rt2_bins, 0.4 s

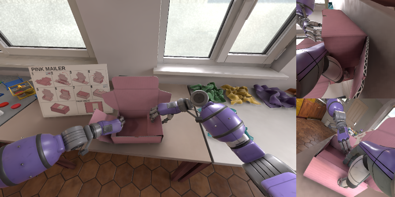R 467 -50 872, 1 35 -94, 2 94 35, 42, tips 15 18 124, 21 74 125, 4 75 126, -12 75 121. L 489 167 829, 80 1 -60, -4 100 -3, 0, tips 12 -41 123, 21 -52 125, 4 -53 124, -12 -53 121. Base. Head 0 43. Camera 172 -1 1307, 73 0 -68, 0 -100 0

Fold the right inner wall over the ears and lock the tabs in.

0 127 130 126 115 130 130 151 128 128 128 128 128 128 128 128 128 128 128 128 128 127 128 128 129 128 255 128 128 128 128 128 128 128 128 128 128 128 128 128 128 128 128 128
